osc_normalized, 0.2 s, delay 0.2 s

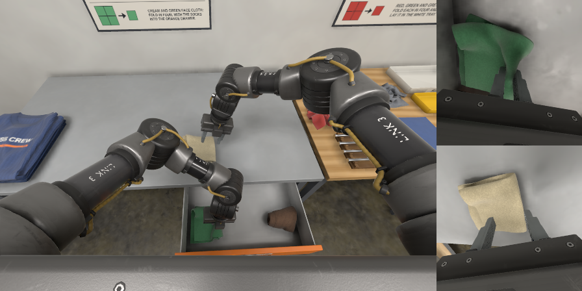R 574 30 894, -1 26 -96, 5 -96 -26, 54. L 302 8 718, 0 12 -99, 5 -99 -12, 16. Base. Head 0 54. Camera 123 0 1487, 58 0 -81, 0 -100 0

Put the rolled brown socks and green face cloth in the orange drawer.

[0.000, 0.000, 0.000, 0.000, 0.000, 0.000, 0.01, 0.003, 0.002, 0.000, -0.007, 0.001, -0.001, 0.83, 0.000, 0.000, 0.000, 0.000, 0.000]
